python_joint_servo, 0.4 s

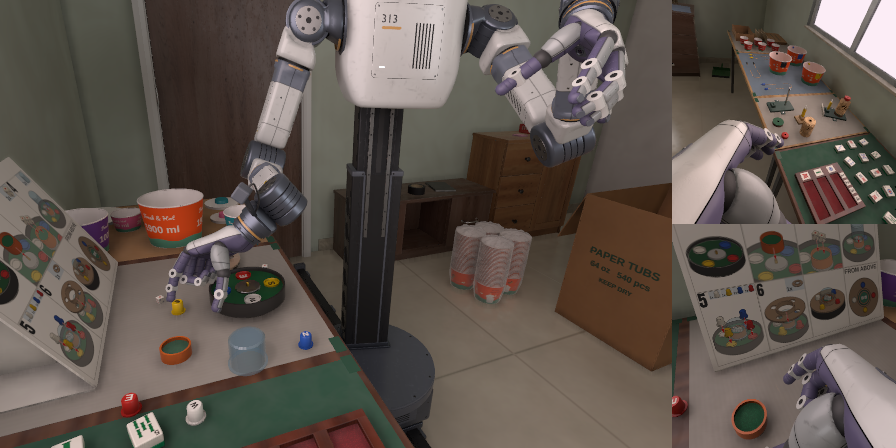R joints 3 20 -8 95 -30 -90 134, 492 -439 839, 53 -24 -81, -42 -91 0, 50, tips 15 2 125, 15 90 126, 6 44 74, -10 40 66, -21 39 60. L joints 46 13 -25 105 35 -83 69, 625 17 1184, 11 -73 -67, -98 -19 5, 96, tips 15 12 123, 21 -106 124, 4 -106 125, -13 -107 122, -28 -104 102. Torso joints 800. Base. Camera 1078 -285 1200, -92 13 -36, 13 99 3
right.servo_j([0.046, 0.344, -0.141, 1.661, -0.516, -1.576, 2.338])
right.gripper.move(0.050)
right.move_thumb(0.015, 0.002, 0.125)
right.move_index(0.015, 0.090, 0.126)
right.move_middle(0.006, 0.044, 0.074)
right.move_ring(-0.010, 0.040, 0.066)
right.move_little(-0.021, 0.039, 0.060)
left.servo_j([0.806, 0.220, -0.432, 1.825, 0.606, -1.450, 1.203])
left.gripper.move(0.096)
left.move_thumb(0.015, 0.012, 0.123)
left.move_index(0.021, -0.106, 0.124)
left.move_middle(0.004, -0.106, 0.125)
left.move_ring(-0.013, -0.107, 0.122)
left.move_little(-0.028, -0.104, 0.102)
torso.move(0.800)
base.move(0.000, 0.000, 0.000)

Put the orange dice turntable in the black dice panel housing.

right.servo_j([0.113, 0.335, -0.139, 1.477, -0.517, -1.459, 2.376])
right.gripper.move(0.044)
right.move_thumb(0.015, 0.005, 0.124)
right.move_index(0.015, 0.085, 0.125)
right.move_middle(0.007, 0.044, 0.074)
right.move_little(-0.021, 0.039, 0.059)
